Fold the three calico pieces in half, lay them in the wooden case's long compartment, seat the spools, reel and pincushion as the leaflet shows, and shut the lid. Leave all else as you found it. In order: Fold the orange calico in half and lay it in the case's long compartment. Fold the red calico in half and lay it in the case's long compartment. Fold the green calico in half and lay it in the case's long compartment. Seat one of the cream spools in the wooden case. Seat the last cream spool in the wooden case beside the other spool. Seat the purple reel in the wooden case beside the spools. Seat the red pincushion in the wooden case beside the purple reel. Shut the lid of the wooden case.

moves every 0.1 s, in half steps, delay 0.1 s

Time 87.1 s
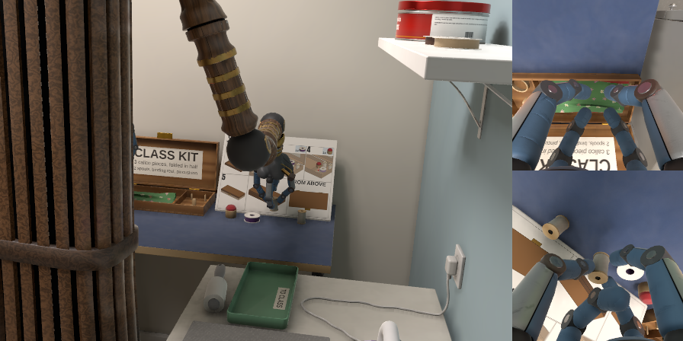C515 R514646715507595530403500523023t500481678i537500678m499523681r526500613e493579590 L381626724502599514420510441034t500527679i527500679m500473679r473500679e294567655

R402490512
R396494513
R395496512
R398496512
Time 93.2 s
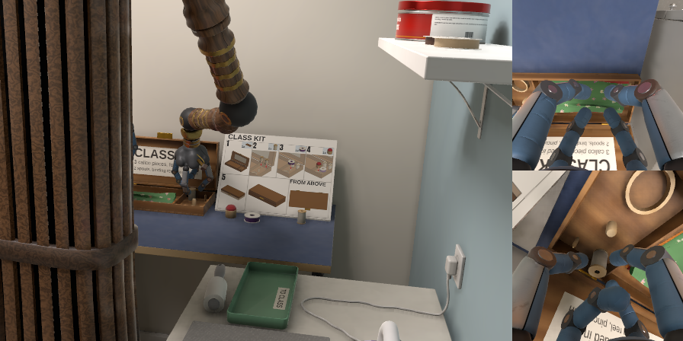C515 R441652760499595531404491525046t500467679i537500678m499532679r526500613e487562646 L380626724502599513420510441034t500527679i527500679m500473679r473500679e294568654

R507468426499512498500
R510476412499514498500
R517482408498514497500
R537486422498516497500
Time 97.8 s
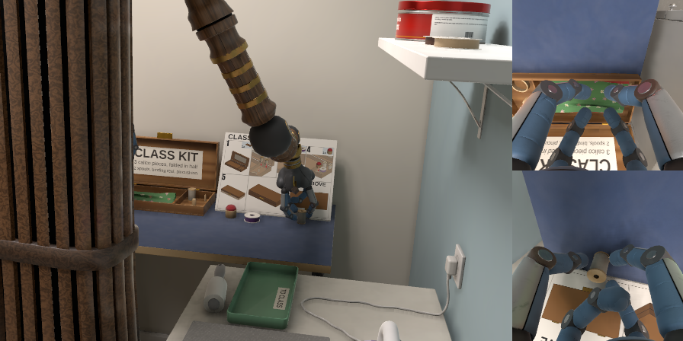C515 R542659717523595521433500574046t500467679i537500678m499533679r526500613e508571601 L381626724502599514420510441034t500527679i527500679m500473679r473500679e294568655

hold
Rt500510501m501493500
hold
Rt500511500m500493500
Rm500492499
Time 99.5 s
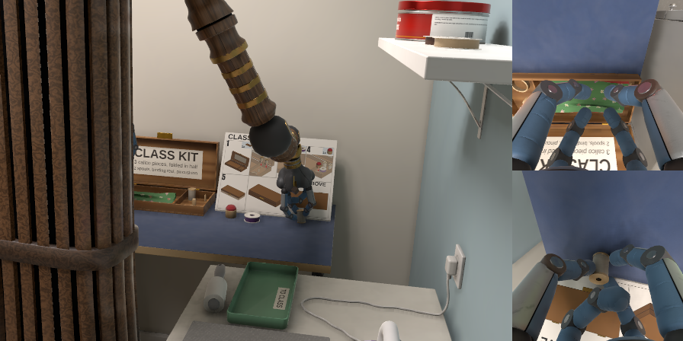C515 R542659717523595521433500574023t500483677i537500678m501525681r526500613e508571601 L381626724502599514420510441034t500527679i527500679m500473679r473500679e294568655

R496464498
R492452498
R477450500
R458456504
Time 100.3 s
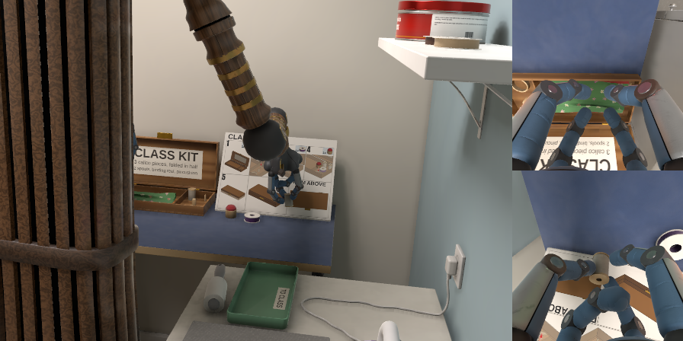C515 R525645719522595521434499575023t500483677i537500678m501525681r526500613e502575599 L381626724502599514420510441034t500527679i527500679m500473679r473500679e294567655

R398496510e466514513
R397496511501500502500e464512514
R398498510e465510516
R398498510503500501500e467508520
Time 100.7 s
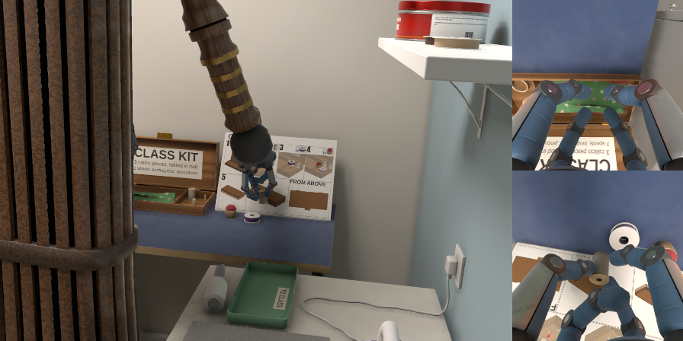C515 R502644721521595522434497575023t500483677i537500678m501525681r526500613e493578602 L381626724502599514420510441034t500527679i527500679m500473679r473500679e294568655

R398496510e470506520
R398496510502500503500e473504525
R404498515e482500532
R408498522504500502500e495492545
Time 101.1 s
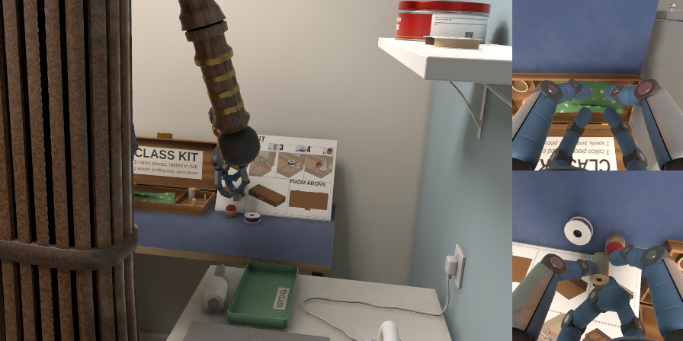C515 R479644724520595523434496575023t500483677i537500678m501525681r526500613e487579607 L380626724502599514420510441034t500527679i527500679m500473679r473500679e294568655

R421498536e512480563
R436500548e513474576
R449500559502500503500e508470584
R457500568
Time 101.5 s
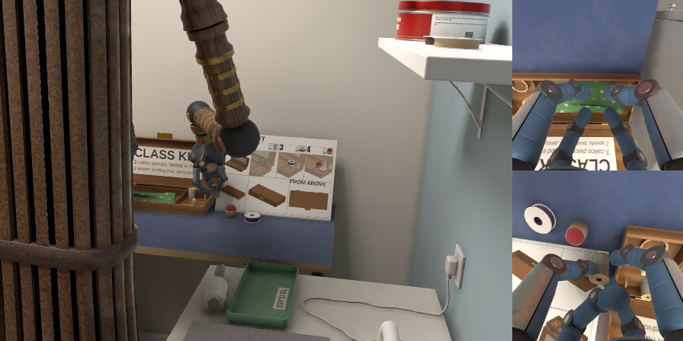C515 R462644734520595524435494575023t500483677i537500678m501525681r526500613e489574622 L380626724502599514420510441034t500527679i527500679m500473679r473500679e294568655

R465500574
R469500577504500502500
R477502570
R487508559
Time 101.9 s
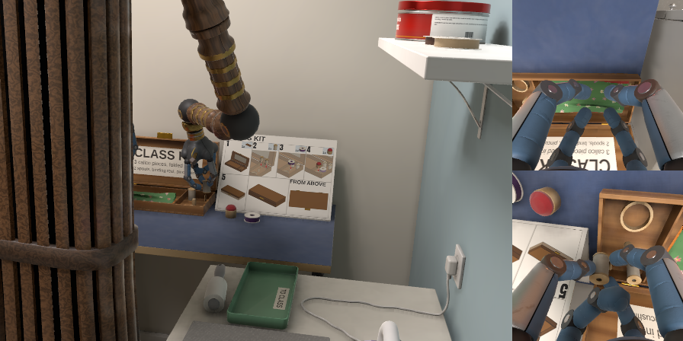C515 R454645750520595525435493576023t500483677i537500678m501525681r526500613e486565641 L380626724502599514420510441034t500527679i527500679m500473679r473500679e294568655

R496512547
R501512532
R503510517
R504508507
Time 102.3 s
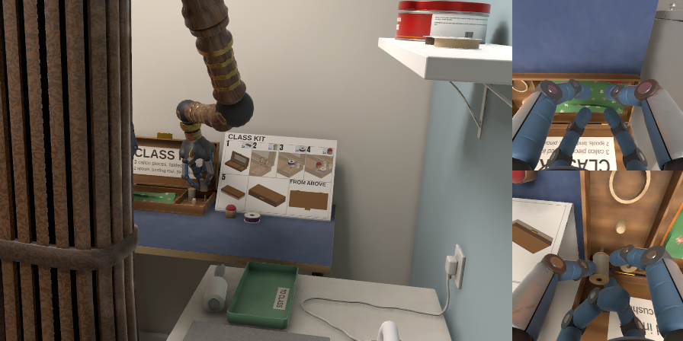C515 R452648760519595526435493576023t500483677i537500678m501525681r526500613e483561649 L380626724502599514420510441034t500527679i527500679m500473679r473500679e294568654

R504506500
hold
hold
R501498497
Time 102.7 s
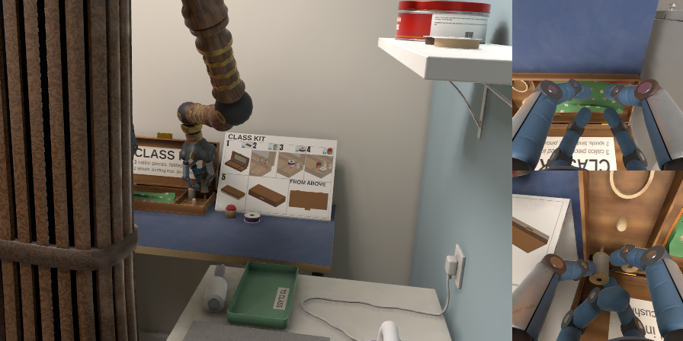C515 R453649761519595526435492576023t500483677i537500678m501525681r526500613e483561649 L380626724502599514420510441034t500527679i527500679m500473679r473500679e294568654

hold
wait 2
R504498495
hold
hold
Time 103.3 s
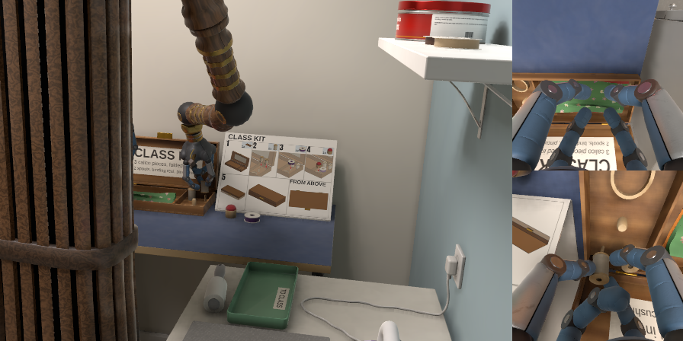C515 R453649761519595526435492576023t500483677i537500678m501525681r526500613e483561649 L380626724502599514420510441034t500527679i527500679m500473679r473500679e294568654

hold
R502500499501500502500
R503502498503500505500
R505504497506500506500
R505504497509500507500
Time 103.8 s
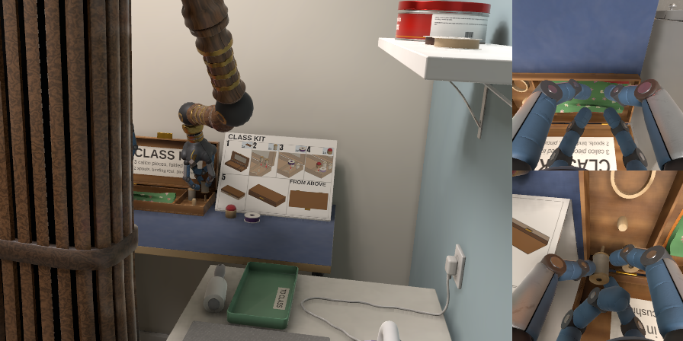C515 R453650761516595528435489576023t500483677i537500678m501525681r526500613e484562647 L380626724502599514420510441034t500527679i527500679m500473679r473500679e294568654

R505506497507500508500
R505508497507500508500
R503510498
R503512498
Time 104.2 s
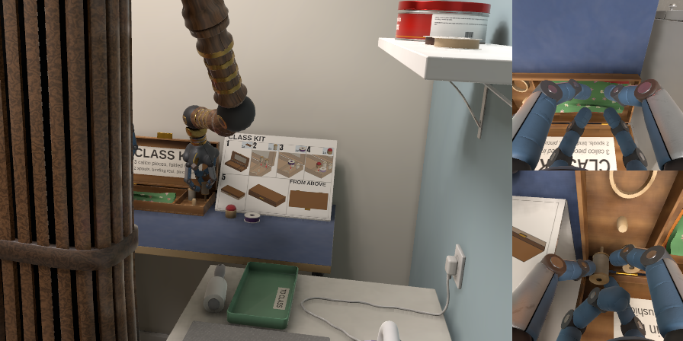C515 R454652761512594532436483575023t500483677i537500678m501525681r526500613e485565643 L380626724502599514420510441034t500527679i527500679m500473679r473500679e294568654

R501516497
R501520497
R501516497
R501508497
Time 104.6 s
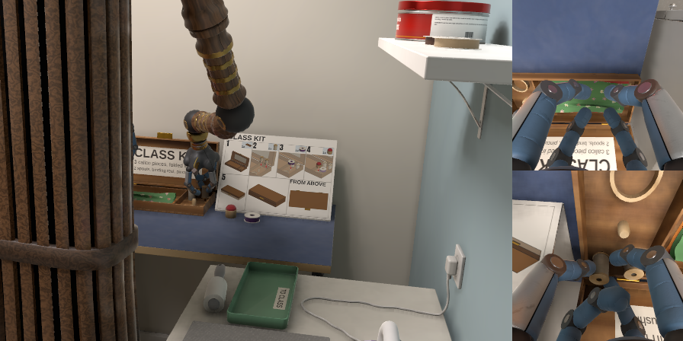C515 R454656761512594532436482575023t500483677i537500678m501525681r526500613e483565644 L380626724502599514420510441034t500527679i527500679m500473679r473500679e294568654

R501504497
hold
hold
hold
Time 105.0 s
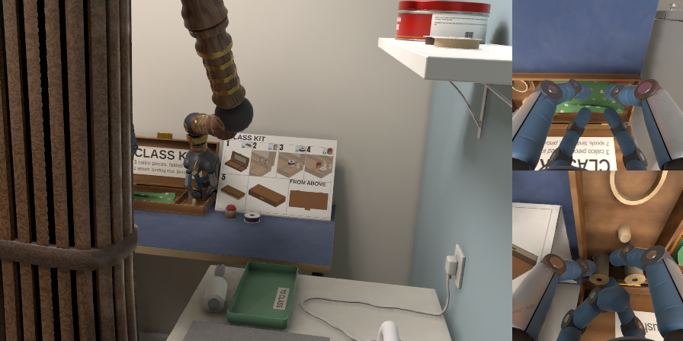C515 R454657761512594532436482575023t500483677i537500678m501525681r526500613e483565644 L380626724502599514420510441034t500527679i527500679m500473679r473500679e294568654

Rt500491500m499507500
Rt500489499m498507500
Rt500490498
Rt500495501m499505499
Rt500500503m501500498
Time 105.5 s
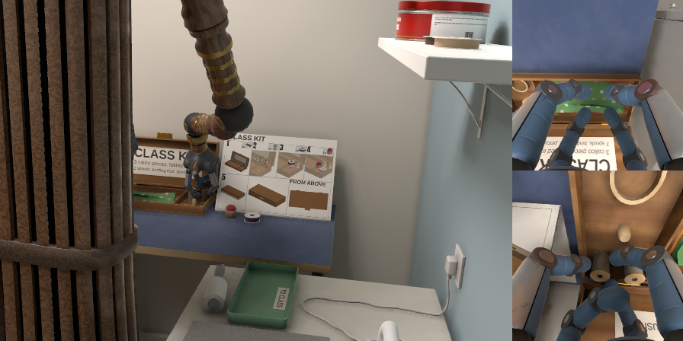C515 R454657761512594532436482575040t500472675i537500678m499532681r526500613e483565644 L380626724502599514420510441034t500527679i527500679m500473679r473500679e294568654

Rm501498498
Rt500502504
Rt500502504
hold
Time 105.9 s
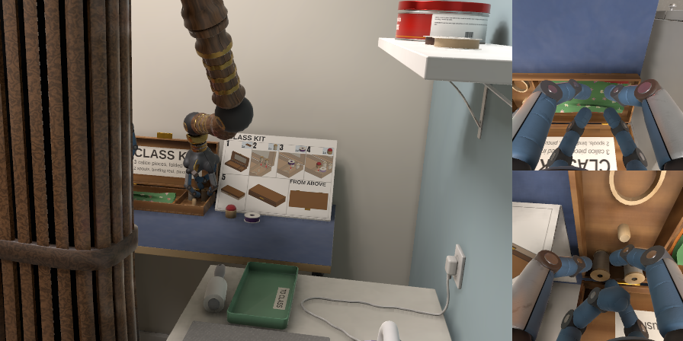C515 R454657761512594532436482575034t500477679i537500678m500530679r526500613e483565644 L380626724502599514420510441034t500527679i527500679m500473679r473500679e294568654

Rt500498502
Rt500493500
Rt500490498
Rt500490498
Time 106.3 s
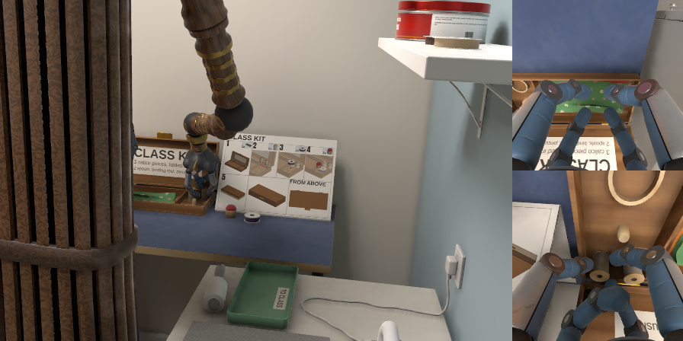C515 R454657761512594532436482575035t500475678i537500678m500530679r526500613e483565644 L380626724502599514420510441034t500527679i527500679m500473679r473500679e294568654

R502496496t500489498
R502492496t500493500e507494508
R502486496t500499502
R503476489t500507503
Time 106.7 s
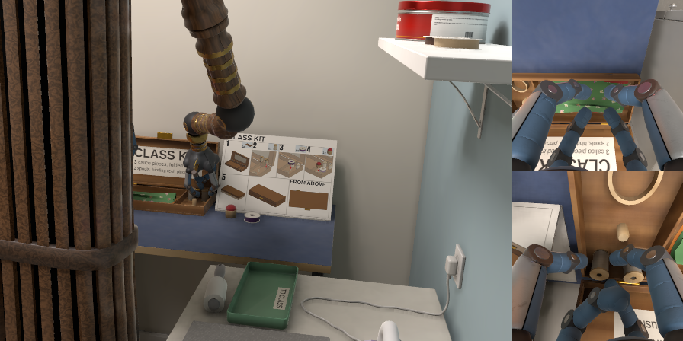C515 R454655761512594532436482575044t500467677i537500678m500530679r526500613e485565644 L380626724502599514420510441034t500527679i527500679m500473679r473500679e294568654

R502470476498500501500t500507502
R501468455497500502500t500504501
R504470437495500503500
R506476421492500502500
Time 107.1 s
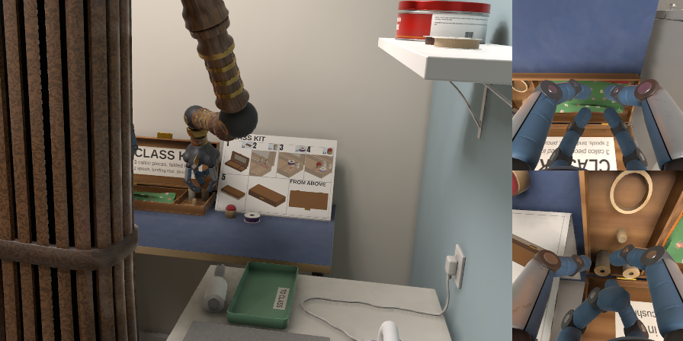C515 R455649752510595530436483575038t500473679i537500678m500530679r526500613e487569634 L380626724502599514420510441034t500527679i527500679m500473679r473500679e294568654

R511482414490502503500
R522488417490502503500e501524436
R538490428488502503500e506516448
R558494442486502504500e511510463
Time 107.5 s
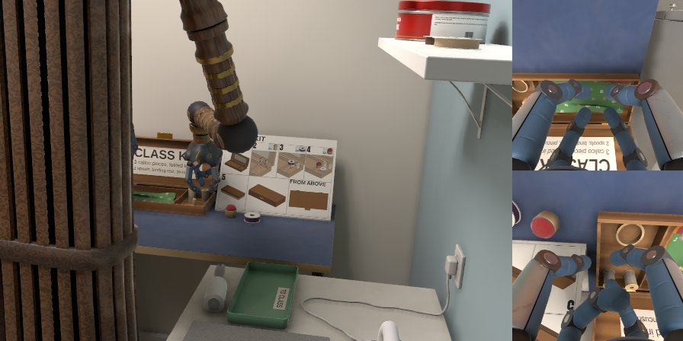C515 R459645734508597524437486577038t500473679i537500678m500530679r526500613e487576618 L380626724502599514420510441034t500527679i527500679m500473679r473500679e294567654

R575500455484502505500e519502477
R585502463484502505500e529494490
R592502466484502505500
R594502467483502506500
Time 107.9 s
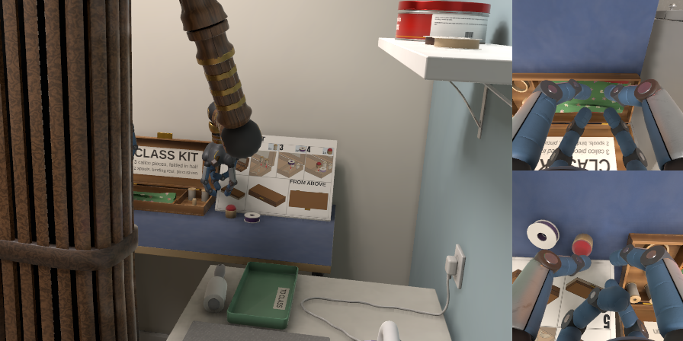C515 R480646724504599512439493579038t500473679i537500678m500530679r526500613e492576613 L380626724502599514420510441034t500527679i527500679m500473679r473500679e294568655

R591500469483502506500
R581500472486502504500
R567500476489502504500
R547500481492502502500
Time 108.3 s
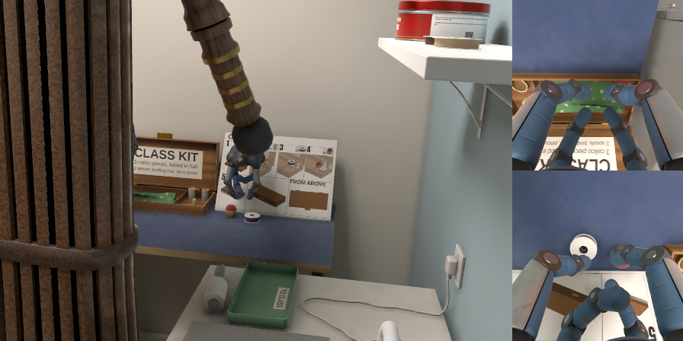C515 R495646719500600503440498580038t500473679i537500678m500530679r526500613e498574613 L381626724502599514420510441034t500527679i527500679m500473679r473500679e294568654

R531498489494500501500
R512500493
R502500496
hold
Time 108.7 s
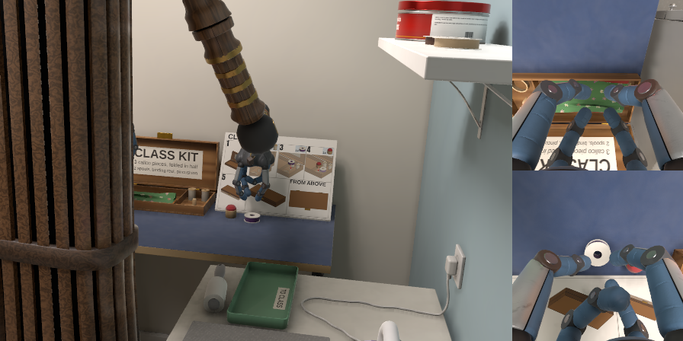C515 R499646717499600500440500580038t500473679i537500678m500530679r526500613e500573613 L380626724502599514420510441034t500527679i527500679m500473679r473500679e294568654

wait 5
R499498498
hold
hold
Rt500488499i509500500m500507499
hold
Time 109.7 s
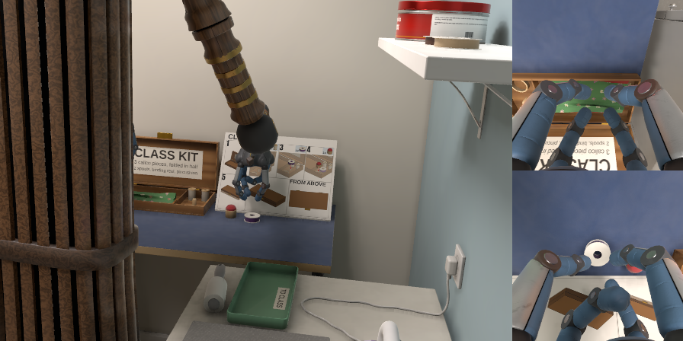C515 R499646718500600500440500580041t500471679i539500678m500531678r526500613e500573613 L381626724502599514420510441034t500527679i527500679m500473679r473500679e294568655

Rt500487500i510500500m500508500
Rt500491500i509500500m500510501
Rm500509501
Rt500497500
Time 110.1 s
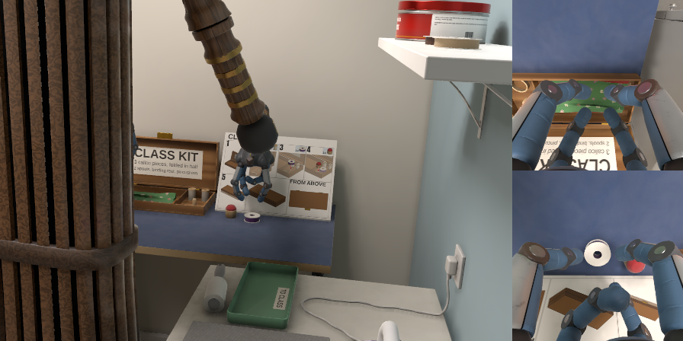C515 R499646718500600500440500580067t500456679i550500678m500542679r526500613e500573613 L381626724502599514420510441034t500527679i527500679m500473679r473500679e294568655

hold
Rm500501500
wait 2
R499508498
R499518498e506496506
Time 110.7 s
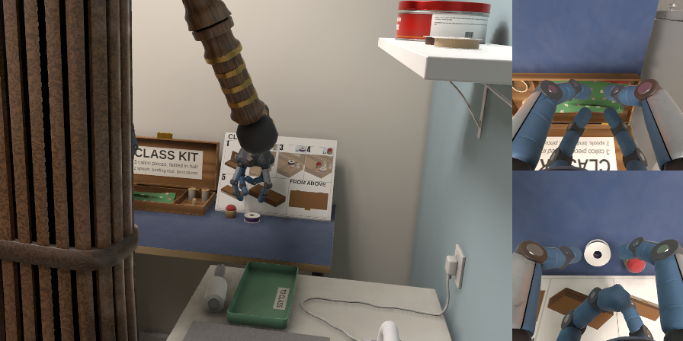C515 R499646718500600500440500580071t500455679i552500679m500545679r526500613e500573613 L380626724502599514420510441034t500527679i527500679m500473679r473500679e294567655

R499530498
R501542497
R499550498502502499500
R499550498
